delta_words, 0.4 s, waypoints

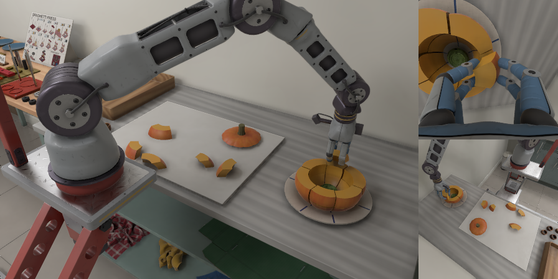R 391 634 897, 9 98 16, 46 -19 87, 30, tips 19 -22 146, 18 24 147, -18 24 146, -18 -23 145. Base. Camera 751, -1 54 84, 100 2 0

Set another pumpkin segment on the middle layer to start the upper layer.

R right 1 down 17 near 1 tipaway 1 tipright 1 close 15t500513496i500478493m500481493r500517495
